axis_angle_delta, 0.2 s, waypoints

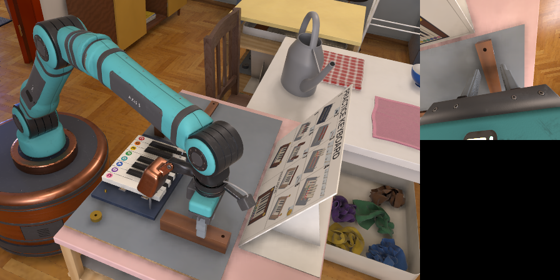R 956 -260 74, 0 0 -100, 13 -99 0, 44. Camera 1153 -713 731, -32 70 -64, 88 47 8

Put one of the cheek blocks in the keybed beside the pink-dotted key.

position: 0.0 0.0 -1.6; rotation: -0.64 -0.77 0.00 0.2
